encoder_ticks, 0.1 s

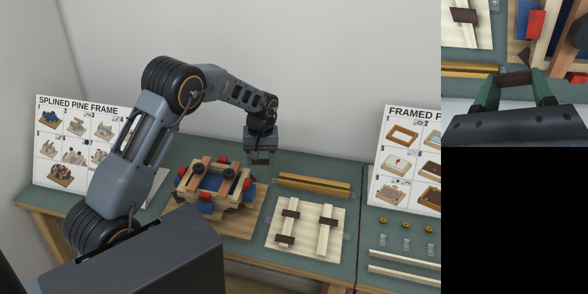R joints 74 39 90 0 51 143, 198 -492 146, -1 -1 -100, 60 80 -1, 51. Torso joints 572. Base. Camera -496 62 882, 68 -41 -61, -55 -84 -4
2893,2492,3068,2042,2629,3672,51,572,0,0,2048

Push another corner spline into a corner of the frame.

2818,2464,3108,2050,2620,3663,41,572,0,0,2048
